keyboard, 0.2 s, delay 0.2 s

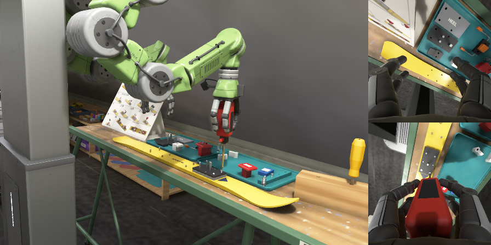R 136 212 986, 0 100 0, 49 0 87, 35, tips 18 -25 146, 18 25 146, -18 26 146, -18 -24 146. L -105 239 1378, 0 100 0, 94 0 -33, 94, tips 18 55 147, 18 -55 147, -18 -55 147, -18 55 147. Base. Camera 1249, 1 20 98, 100 -4 0

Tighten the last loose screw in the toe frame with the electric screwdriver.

R> f3 x15
